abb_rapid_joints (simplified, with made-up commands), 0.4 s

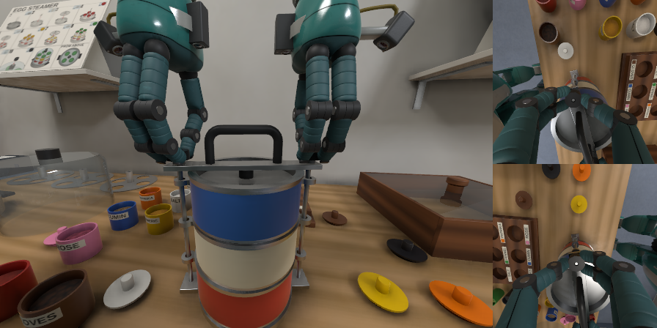R joints 100 41 -66 101 100 -98 -105, 407 -32 200, 0 -1 -100, -99 -12 0, 13, tips 0 -16 145, 12 15 146, -12 15 146. L joints 96 57 -64 116 -77 97 73, 378 121 199, 0 1 -100, 99 -13 0, 13, tips 0 16 145, 12 -14 146, -12 -15 146. Torso joints 483. Base. Head 9 14. Camera 201 14 229, 96 14 -25, 15 -99 0
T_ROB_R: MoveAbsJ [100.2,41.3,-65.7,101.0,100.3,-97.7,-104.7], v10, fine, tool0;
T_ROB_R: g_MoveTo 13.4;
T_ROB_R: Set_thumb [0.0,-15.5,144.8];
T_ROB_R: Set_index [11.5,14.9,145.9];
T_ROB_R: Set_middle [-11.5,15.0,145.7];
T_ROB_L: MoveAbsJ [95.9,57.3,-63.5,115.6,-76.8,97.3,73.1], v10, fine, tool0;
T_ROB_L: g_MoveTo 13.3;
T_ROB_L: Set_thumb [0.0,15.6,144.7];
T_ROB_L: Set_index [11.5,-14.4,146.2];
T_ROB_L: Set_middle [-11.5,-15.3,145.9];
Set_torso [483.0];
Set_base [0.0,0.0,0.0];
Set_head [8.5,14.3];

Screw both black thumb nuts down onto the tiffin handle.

T_ROB_R: MoveAbsJ [102.0,42.3,-68.4,101.3,101.7,-95.8,-69.6], v30, fine, tool0;
T_ROB_R: g_MoveTo 0.0;
T_ROB_R: Set_thumb [0.0,11.2,130.4];
T_ROB_R: Set_index [11.5,-5.2,137.3];
T_ROB_R: Set_middle [-11.5,-4.4,137.4];
T_ROB_L: MoveAbsJ [93.8,56.0,-60.7,115.3,-77.7,99.5,37.7], v30, fine, tool0;
T_ROB_L: g_MoveTo 0.0;
T_ROB_L: Set_thumb [0.0,-10.2,131.0];
T_ROB_L: Set_index [11.5,7.4,136.3];
T_ROB_L: Set_middle [-11.5,4.9,136.8];
Set_head [8.6,14.3];
